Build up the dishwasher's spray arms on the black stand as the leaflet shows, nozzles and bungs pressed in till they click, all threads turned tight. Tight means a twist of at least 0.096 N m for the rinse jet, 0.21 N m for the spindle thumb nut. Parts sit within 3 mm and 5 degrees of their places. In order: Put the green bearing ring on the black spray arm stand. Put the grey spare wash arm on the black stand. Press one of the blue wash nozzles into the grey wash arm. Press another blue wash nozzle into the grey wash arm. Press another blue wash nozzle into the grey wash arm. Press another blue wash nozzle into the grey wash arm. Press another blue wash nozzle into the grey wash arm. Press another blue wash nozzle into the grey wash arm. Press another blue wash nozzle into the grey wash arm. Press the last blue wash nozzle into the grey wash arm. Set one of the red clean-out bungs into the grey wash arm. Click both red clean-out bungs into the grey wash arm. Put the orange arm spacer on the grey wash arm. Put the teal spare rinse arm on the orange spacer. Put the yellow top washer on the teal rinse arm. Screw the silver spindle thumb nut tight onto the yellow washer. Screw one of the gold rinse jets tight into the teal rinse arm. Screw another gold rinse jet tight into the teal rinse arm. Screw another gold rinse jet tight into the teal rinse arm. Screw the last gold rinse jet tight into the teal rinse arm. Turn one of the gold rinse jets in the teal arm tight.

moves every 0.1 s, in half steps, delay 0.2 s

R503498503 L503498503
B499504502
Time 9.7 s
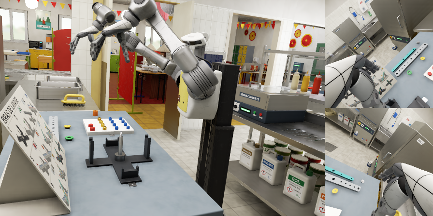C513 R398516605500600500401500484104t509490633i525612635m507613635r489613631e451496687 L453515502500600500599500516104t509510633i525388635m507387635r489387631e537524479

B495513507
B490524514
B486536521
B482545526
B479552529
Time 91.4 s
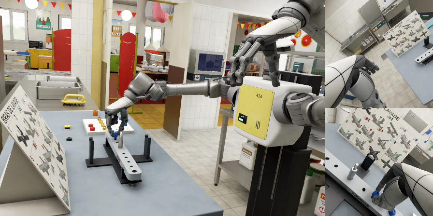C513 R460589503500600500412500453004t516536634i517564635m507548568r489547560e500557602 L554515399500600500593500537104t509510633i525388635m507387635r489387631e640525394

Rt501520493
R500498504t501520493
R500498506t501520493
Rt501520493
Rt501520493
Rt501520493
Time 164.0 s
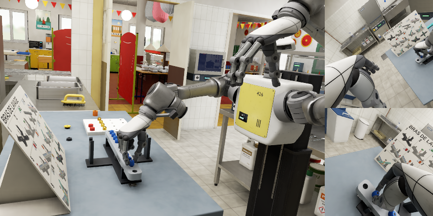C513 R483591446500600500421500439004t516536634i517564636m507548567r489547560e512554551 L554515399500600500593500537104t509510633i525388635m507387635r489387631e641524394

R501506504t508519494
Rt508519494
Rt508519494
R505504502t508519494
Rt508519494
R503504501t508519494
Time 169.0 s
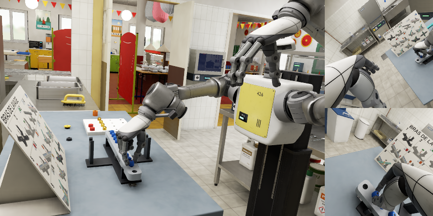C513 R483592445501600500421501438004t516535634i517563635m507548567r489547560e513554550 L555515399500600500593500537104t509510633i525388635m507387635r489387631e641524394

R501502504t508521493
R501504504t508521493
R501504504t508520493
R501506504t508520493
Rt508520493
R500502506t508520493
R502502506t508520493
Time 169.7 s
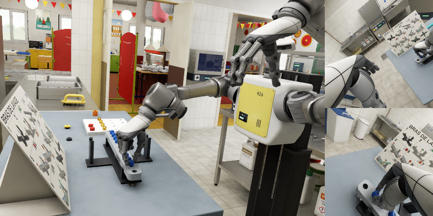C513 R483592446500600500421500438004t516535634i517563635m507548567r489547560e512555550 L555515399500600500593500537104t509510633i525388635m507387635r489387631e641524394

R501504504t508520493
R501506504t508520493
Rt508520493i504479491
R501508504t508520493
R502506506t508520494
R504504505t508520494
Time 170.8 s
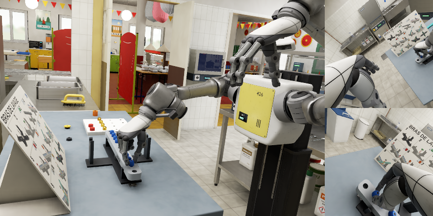C513 R483592446500600500421500439004t516536634i517564635m507548568r489547560e512555551 L554515399500600500593500537104t509510633i525388635m507387635r489387631e641524394

R504502505t508519493
R507502506t508519493
R507502506t508519494
R506500504t508519494
R508500504t508519494
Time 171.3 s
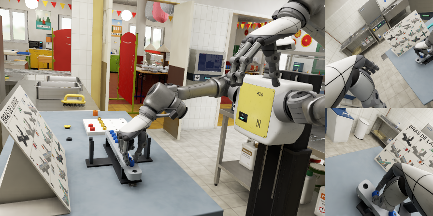C513 R483592446500600500421500439004t516536634i517564635m507548568r489547560e512555551 L554515399500600500593500537104t509510633i525388635m507387635r489387631e641524394

R503502503500500500500t508519494
R501504504t508519494
R501504504t508519493
R501506504t508519493
Rt508519493
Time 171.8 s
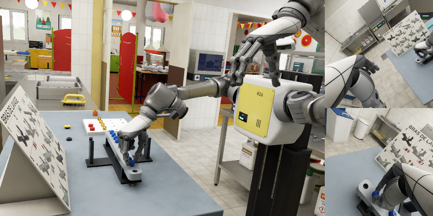C513 R484592446500600500421500439004t516536634i517564635m507548568r489547560e512555551 L555514399500600500593500537104t509510633i525388635m507387635r489387631e641524394

R503506503t508519494
R506504500t508519494
R507502502t508519494
R507502502t508519494
R508500499t508519494
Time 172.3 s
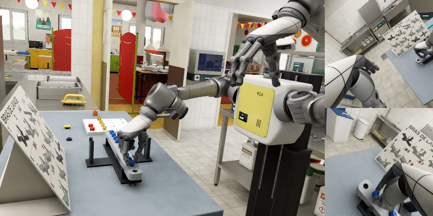C513 R484592446500600500421500439004t516536634i517564635m507548568r489547560e512555551 L554515399500600500593500537104t509510633i525388635m507387635r489387631e641524394

R504502500t508519493
Rt508519493
R503504503t508519493
R503506501t508519494
Rt508519494
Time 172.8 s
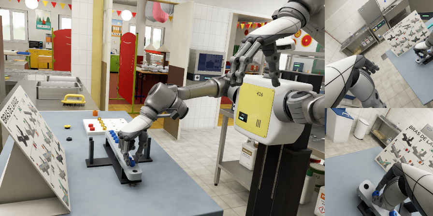C513 R484592446500600500421500439004t516536634i517564635m507548568r489547560e512555550 L554515399500600500593500537104t509510633i525388635m507387635r489387631e641524394

Rt508519494
R506502500t508519493
R506502498t508520493
R506502498t508519494
R504500499t508520493
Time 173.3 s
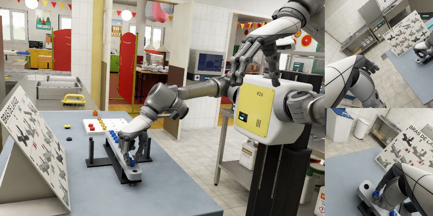C513 R484592445500600500421500439004t516536634i517564635m507548568r489547560e513555550 L554515399500600500593500537104t509510633i525388635m507387635r489387631e641524394

R503502501t508520493
Rt508520493
R501504504t508520493
Rt508520493
R503506501t508520494
R501504497t508519494
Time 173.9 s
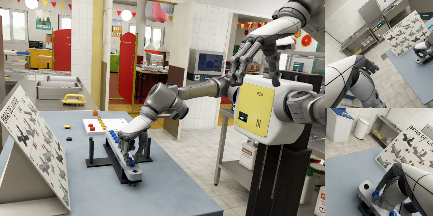C513 R484592445500600500421500439004t516536634i517564635m507548568r489547560e513555550 L555515399500600500593500537104t509510633i525388635m507387635r489387631e641524394

R499502498t508520493
Rt508520493
R502502499t508521493
Rt508521493
Rt508521493
R501498502t508521493
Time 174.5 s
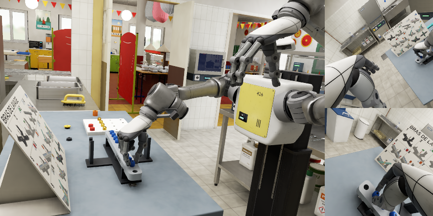C513 R484592445500600500421500439004t516535634i517563635m507548567r489547560e513555549 L554514399500600500593500537104t509510633i525388635m507387635r489387631e641524394

R501494504t508521493
R501492504t508521493
Rt508521493
R503492503t508521493
Rt508521493
Rt508521493
Rt508521493
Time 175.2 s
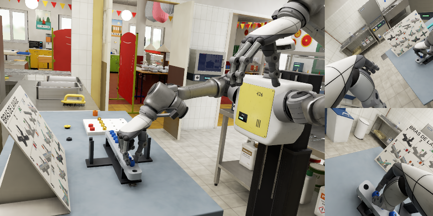C513 R484591445500600500421500439004t516535634i517563635m507548567r489547560e513554550 L554515399500600500593500537104t509510633i525388635m507387635r489387631e641524394

Rt508521493
R501502504t508521493
R501508504t509521493
R503512501t509521493
R503514501t509521493
R501518502t509521493
Rt509521493
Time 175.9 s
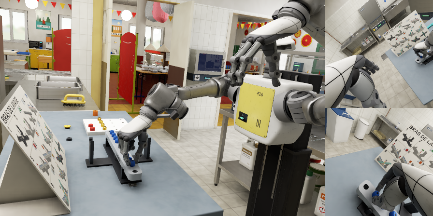C513 R484592445500600500421500439004t516535634i518563635m507548567r489547560e513555550 L555514399500600500593500537104t509510633i525388635m507387635r489387631e641524394

R501510502t509521493
R501498502t509521493i503480492
R503496503t509521493
Rt509521493
Rt509521493
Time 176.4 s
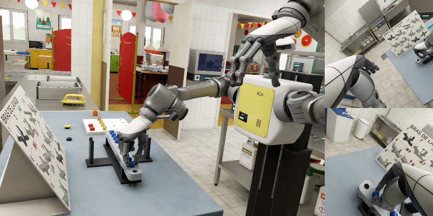C513 R484593445500600500421500439004t516535634i517563635m507548567r489547560e513556549 L554515399500600500593500537104t509510633i525388635m507387635r489387631e641524394

Rt509521493
Rt509521493
Rt506514496i502486495
Rt501503499i500497499
Rt500499500i500501500
R501498502
hold
Rt500499500i500501500
